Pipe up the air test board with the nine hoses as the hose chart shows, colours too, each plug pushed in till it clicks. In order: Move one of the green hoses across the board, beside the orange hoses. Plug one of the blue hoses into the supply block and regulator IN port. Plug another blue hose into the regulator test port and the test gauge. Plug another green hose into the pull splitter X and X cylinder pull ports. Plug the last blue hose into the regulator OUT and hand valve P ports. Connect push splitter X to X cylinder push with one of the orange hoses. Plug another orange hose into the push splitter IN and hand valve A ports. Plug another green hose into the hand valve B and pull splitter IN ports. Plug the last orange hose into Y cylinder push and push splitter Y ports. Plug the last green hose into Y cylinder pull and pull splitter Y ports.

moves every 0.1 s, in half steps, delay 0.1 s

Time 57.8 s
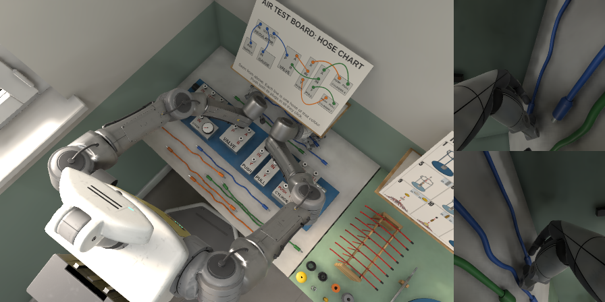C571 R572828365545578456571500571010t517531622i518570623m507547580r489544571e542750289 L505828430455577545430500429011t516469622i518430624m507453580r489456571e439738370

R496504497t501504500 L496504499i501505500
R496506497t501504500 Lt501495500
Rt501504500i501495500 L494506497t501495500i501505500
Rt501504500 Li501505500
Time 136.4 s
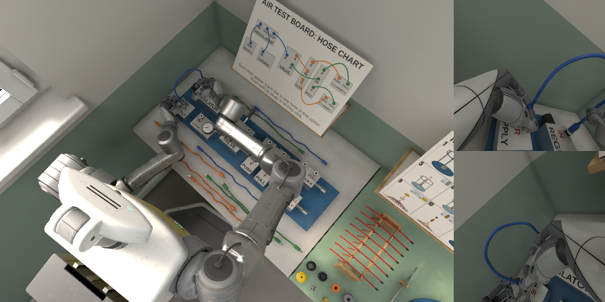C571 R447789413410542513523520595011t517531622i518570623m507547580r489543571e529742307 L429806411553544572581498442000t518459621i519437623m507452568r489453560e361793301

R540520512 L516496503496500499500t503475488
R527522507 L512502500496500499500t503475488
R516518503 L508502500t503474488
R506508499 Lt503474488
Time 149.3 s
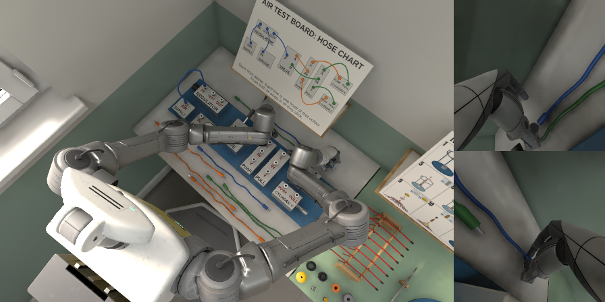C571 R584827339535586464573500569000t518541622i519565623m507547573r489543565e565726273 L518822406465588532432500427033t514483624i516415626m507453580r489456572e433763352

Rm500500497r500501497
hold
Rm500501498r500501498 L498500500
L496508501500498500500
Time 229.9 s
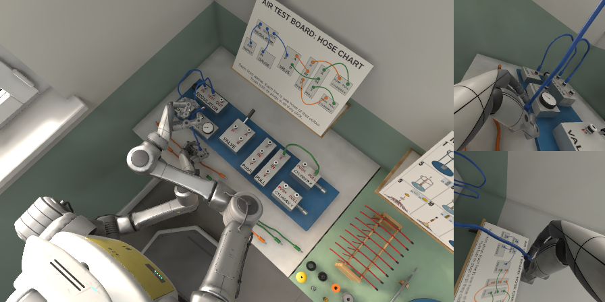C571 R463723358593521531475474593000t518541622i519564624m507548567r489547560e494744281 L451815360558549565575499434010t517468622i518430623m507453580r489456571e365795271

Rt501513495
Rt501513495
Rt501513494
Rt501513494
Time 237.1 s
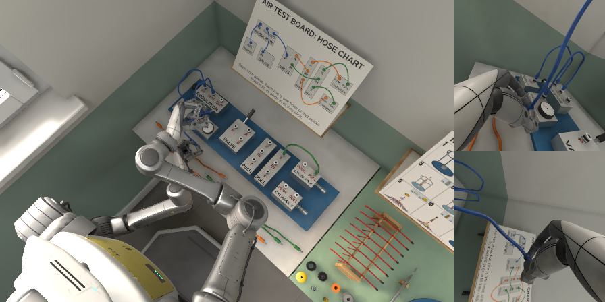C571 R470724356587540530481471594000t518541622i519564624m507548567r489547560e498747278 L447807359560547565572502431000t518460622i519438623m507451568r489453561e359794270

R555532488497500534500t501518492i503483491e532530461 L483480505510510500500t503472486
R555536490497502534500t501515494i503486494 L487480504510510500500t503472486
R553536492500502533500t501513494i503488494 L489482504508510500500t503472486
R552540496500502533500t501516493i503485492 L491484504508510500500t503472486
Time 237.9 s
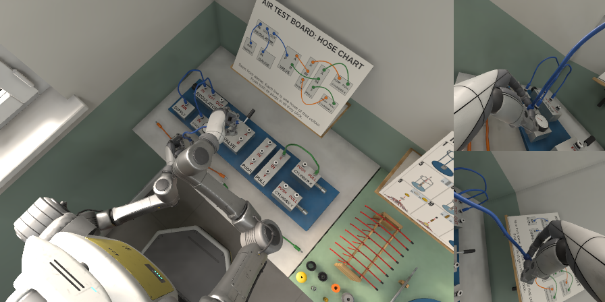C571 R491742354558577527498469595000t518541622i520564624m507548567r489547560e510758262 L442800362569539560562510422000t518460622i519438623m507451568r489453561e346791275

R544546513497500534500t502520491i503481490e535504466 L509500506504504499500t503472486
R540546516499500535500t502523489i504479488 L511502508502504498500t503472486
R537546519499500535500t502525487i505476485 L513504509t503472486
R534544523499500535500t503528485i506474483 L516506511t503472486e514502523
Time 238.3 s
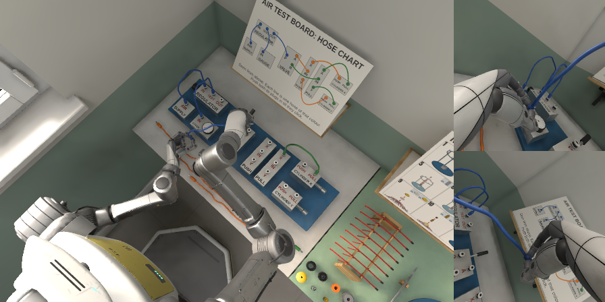C571 R499752357539589525506471595000t518541622i519563624m507548567r489547560e517758256 L444800364572537559560511420000t518460622i519438623m507451568r489453561e345791278

R532544525499500535500t503527485 L520506512t503472486
R528546526500500533500t503527485 L524508515t503472486
R523546527500500533500t503528485 L526508515498498500500t503472486
R519544528500500533500t503528485 L526508515498496500500t503472486
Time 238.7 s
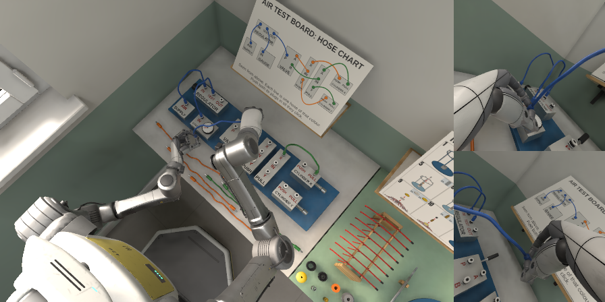C571 R505762363516596523513474596000t518541622i519563624m507548567r489547560e517761253 L448802367572537559559512420000t518460622i519438623m507451568r489453561e349792282

R515542529502500533500t503528485 L527504518498494500500t503472486
R511544529502500533500t503528485 L526504521496494499500t503472486
R507544528499500535500t503528485e505492505 L528502524494492499500t503472486
R503542527499500535500t503528485e515484505 L528502526494490499500t503472486
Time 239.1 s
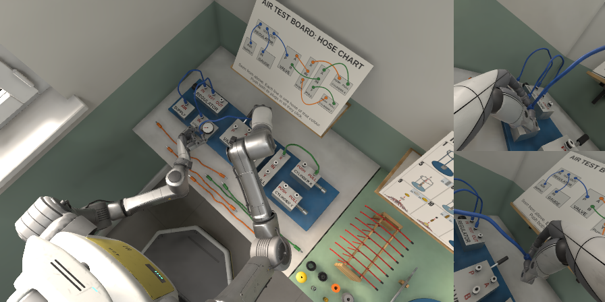C571 R507771368496597523518478596000t518541622i519563624m507548567r489547560e515763253 L453803370570537561562510422000t518460622i519438623m507451568r489453561e357793284

R499540526500500533500t503528485e509486508 L530498526494490499500t503472486
R493538523500498533500t503528485 L529496530494488499500t503472486
R488538522500498533500t503528485e500490512 L526492532494488501500t503472486
R484538521500500533500t503528485e504488513 L526490536494486501500t503472486
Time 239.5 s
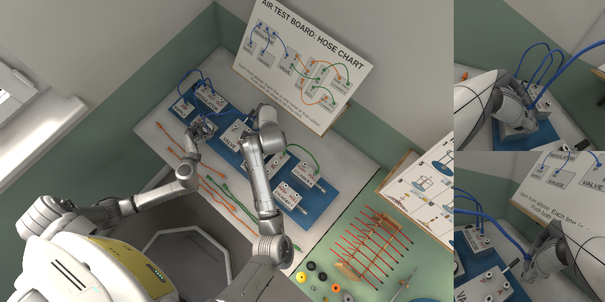C571 R507781375469593521522485596000t518541622i519563624m507548567r489547560e517760254 L459804377566539564568506427000t518460622i519438623m507451568r489453561e367793287

R482538519500500533500t503528485e499490514 L527488538492486500500t503472485
R479536516499500535500t503528485e497488516 L527486540492484500500t503472485
R473536513499498535500t503528485e497486516 L526486544492484500500t502472485
R469538510500498533500t503528485e488492518 L525486548490484500500t502472486
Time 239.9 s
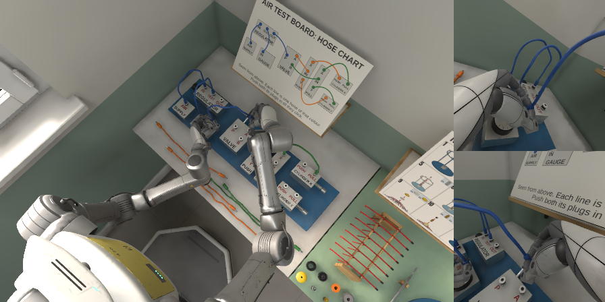C571 R502789379448583520525492597000t518541622i519563624m507548567r489547560e517758256 L465802386559543568575502434000t518460622i519438623m507451568r489453561e380792291

R466538510500500533500t503528485e478500520 L524486554490484500500t502472486
R462538507500500531500t503528485 L521488557492484500500t502472485
R461538503499498528500t503528485 L517492558492484500500t502472485
R460536498499498524500t503525487i505476486 L515498560494486501500t502472485
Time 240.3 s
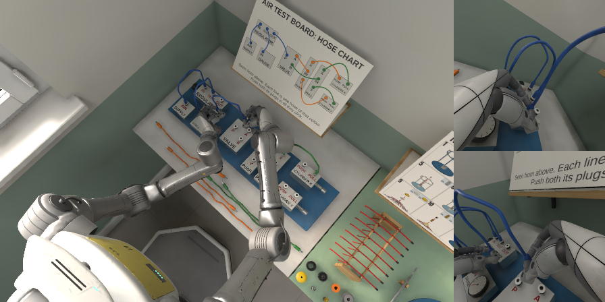C571 R495796382430568519525499597000t518541622i519563624m507548567r489547560e513758259 L470800397552547571582498442000t518460622i519438623m507451568r489453561e394788299

R462530495499500518500t503528485i506474483 L511502557494490501500t502472485
R469526490500500512500t503525487i505476486 L505506550496494501500t502472485
R476518489500500508500t502520491i504481490m500501499r499500499 L501508537498496500500t502472485
R485508491t501515494i503487494r499501498 L498504520t502472486
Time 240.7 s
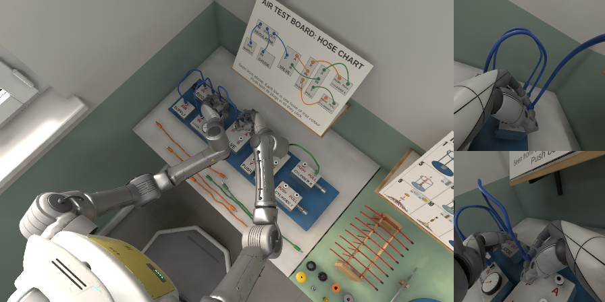C571 R487803381420558518524503597000t518541622i519563624m507548567r489547560e508761261 L472801409546551573586496449000t518460622i519438623m507451568r489453561e403782307

Rt501513494i502488494r500500499 L499500506t502472486i505525484
Rt501513494m500500501 Lt502472486
Rt501513494r500500501 Lt502472485
Rt501514494r500500501 Lt502472486
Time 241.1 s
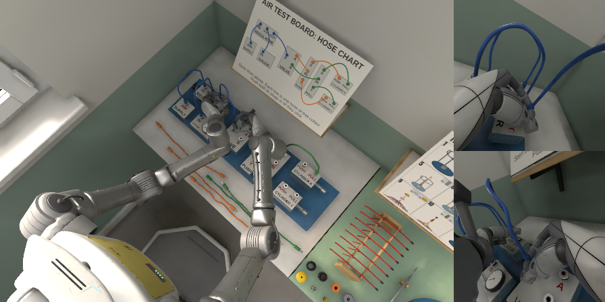C571 R486804381419556519524503597000t518540622i519563624m507549567r489547559e507762260 L472802412545551573586496450000t518460622i520438623m507451568r489453561e404781309

Rt501514494 Lt502472486
Rt501514494 Lt502472486
R498498498t501514494 Lt502473486
R500502498500500502500t501514494 L498502498503500493500t502473486
R501506496501500504500t501514494 L498506498507500487500t502473486e491502506
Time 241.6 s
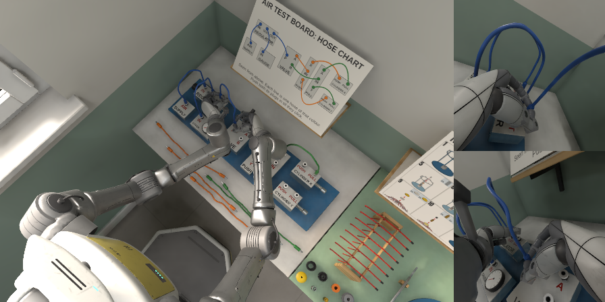C571 R486804381419556519524503597000t518540622i519563624m507549567r489547560e507762260 L472802412545550573586496450000t518460622i520438623m507451568r489453561e404781309

R501506496t501514494 L498508498t502472486
R498506498t501514494 L498506498t502472486
R498506498t501514494 L500506498t502473486
R498506498t501514494 L498508498t502473486
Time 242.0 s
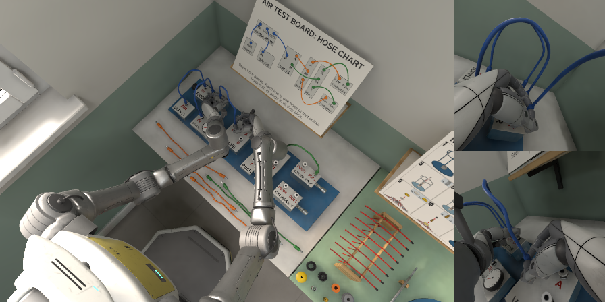C571 R486806381418555519524503597000t518540622i519563624m507549567r489547560e506761261 L472804412548546575586492450000t518459622i520438623m507451568r489453561e402782309

R498506498t501514494 L498508498t502472486
R498506498t501514494 L498508498t502472486
R500506498t501517493i503485493m500499500 Lt502472486
R500504498t502519492i504483491 Lt502472486
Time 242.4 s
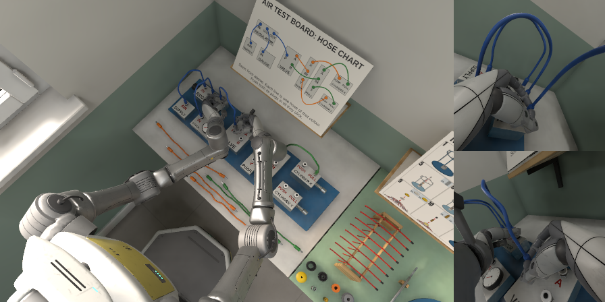C571 R486808380418555519524503597000t518540622i519563624m507549567r489547560e506761262 L472805412548546575586492449000t518459622i520438623m507451568r489453561e402782309

Rt502522490i504480489 Lt502472486
Rt502525488i500478487 Lt502472486
Rt504528485i497477484 Lt502473486
Rt504529485i502475484 Lt502473485
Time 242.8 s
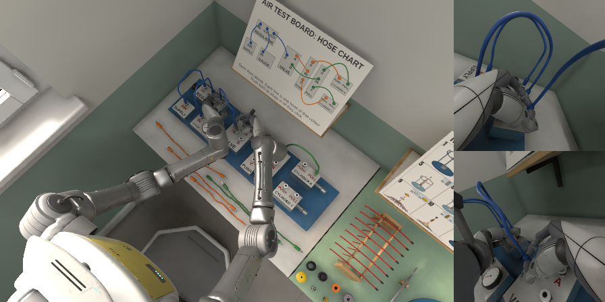C571 R486808380418555519524503597000t518540622i521562623m507548567r489547560e506761262 L472806412548546575586492449000t518459622i520438623m507451568r489453561e402782309

Rt504529484 Lt502472485
Rt504529484i504476485 Lt502472486
R501502496t504529484 L498502500t502472486
R501510496t504529484 L498510500t502472486
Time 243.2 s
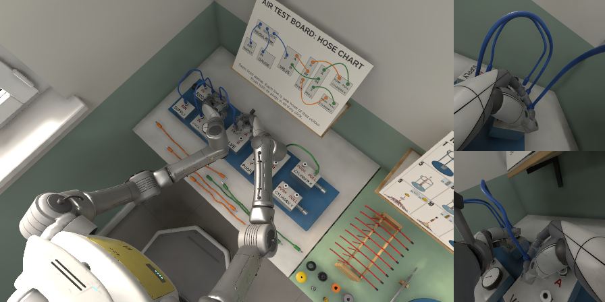C571 R486808381418555519524503597000t518540622i520562623m507548567r489547560e505761262 L472806412548546575586492449000t518459622i520438623m507451568r489453561e402782309

R499516496t504529484 L498516500t503472485
R499522496t504529484 L498520500t503472485
R501522496t504529484 L498522500t502473486
R500520498t504529484 Lt502473486
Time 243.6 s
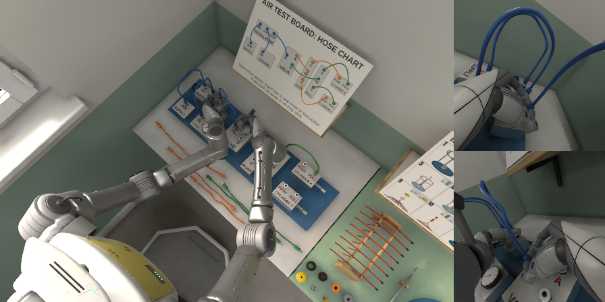C571 R486810381418554519524502597000t518540622i520562623m507548567r489547560e505760263 L472807412548545575586493449000t518459622i520438623m507451568r489453561e402781310

Rt504529485 L498514500t502473486
Rt504528486i505475484 Lt502473486
R501512496t504528486 L498510500t502473486
R501508496t504529486 L498506500t502473486
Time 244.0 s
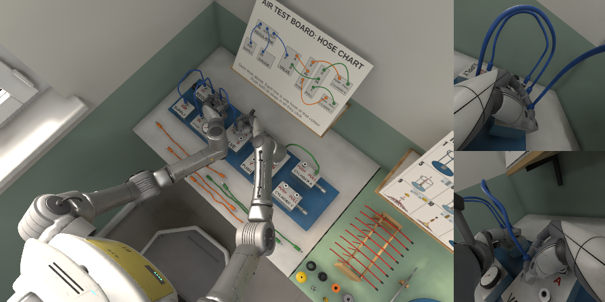C571 R486810381418554519524502597000t518540622i519562623m507548567r489547560e504760264 L472808412548545575586493449000t518459622i520438623m507451568r489453561e403781310

R499504496t503529486 L498502500t502473486
Rt503529486 Lt502472486
Rt503529485 Lt503472486
Rt503529485 Lt503472486
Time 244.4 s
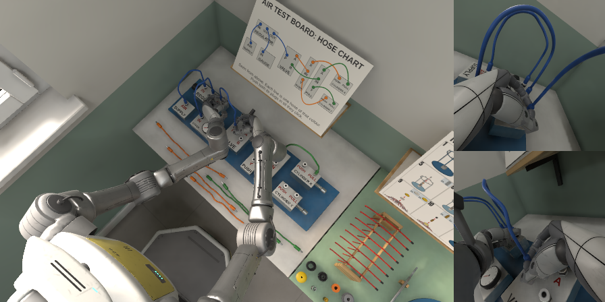C571 R486810381418554519524503597000t518540622i519562623m507548567r489547560e505761263 L472808412548546575586492449000t518460622i520438623m507451568r489453561e402782309

Rt503529485 Lt503472486
Rt502517493i503485492 L498502500t501484493i502515492
R499502494t500502500i500498500 L498500500t500498500i500502500
R499500494t500499500i500501500 Lt500501500i500499500
L498500500500498500500
R498500498500498500500t500499499i500500499 Lt500500499
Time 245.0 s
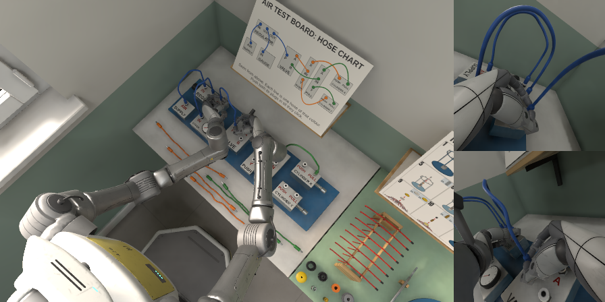C571 R486810381418555519524503597001t518539623i519564624m507548567r489547560e505761263 L472808412548546575586492449002t518462622i520436624m507451568r489453561e402782309

R498500498500500500500t500498500 Lt500500499i500499500
R503494494t499495500i499503500 L498500487500502502500t500504500i500496500
R514488489497502495500t499493500i499507500m500499506r500499502 L495502464501506506500t499508500i499492500m500501505r500502505
R527480479496502491500t499495500r500497508 L491504441500510512500i498494500m500501506r500501506
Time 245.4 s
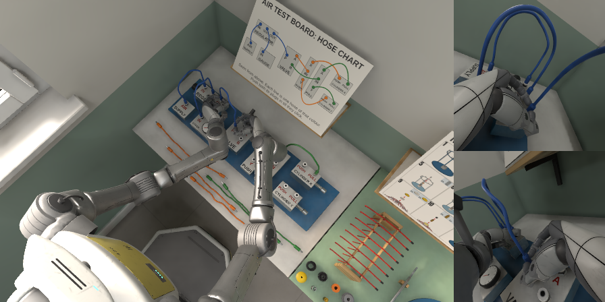C571 R487810380419555519524503597006t517535622i518566623m507548568r489547560e505761262 L472808411548547574586493449006t517464622i520433623m507452568r489453561e402782309

R533476468492504488500i500502500m500500507r500498507 L486506424499514518500i498497500m500500506r500501506
R531478455491504486500m500500506r500499506 L485506418497518524500t500501500m499500507r500501505
R527482446489504484500m500500506r500499504 L483504421497522528500r500502504e452524462
R522486441487504481500r500499503 L483500429497522528500m500501504r500501503e449518478
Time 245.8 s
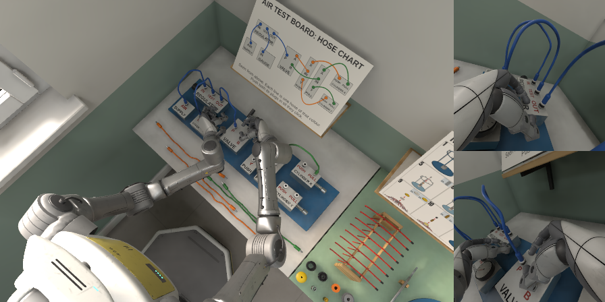C571 R494806373425564517528507596011t517531622i518570623m507547577r489544568e511764254 L469810395548555568580504440013t516470622i518429623m507453577r489456569e395788299

R518490440485504481500r500499502 L484500438497522528500m500500502e449512488
R512492439485504481500m500500501r500500501 L484498446496522530500r500500501e455510491
R510496437485504481500 L483496450498524530500m500500501
R509496434485504481500 L482496454496524530500
